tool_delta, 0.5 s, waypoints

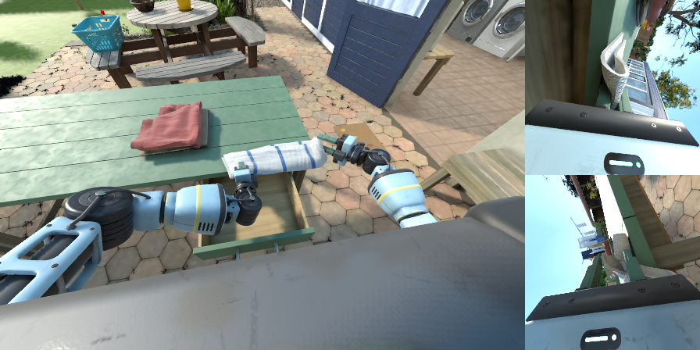R 231 497 512, -77 14 62, 11 99 -8, 40. L -78 518 402, -17 27 95, -5 -96 27, 8. Base. Head -10 55. Camera 1339, 0 82 57, 100 0 0

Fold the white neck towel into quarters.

R499500502500500500485 L500500500500500500501 E501500
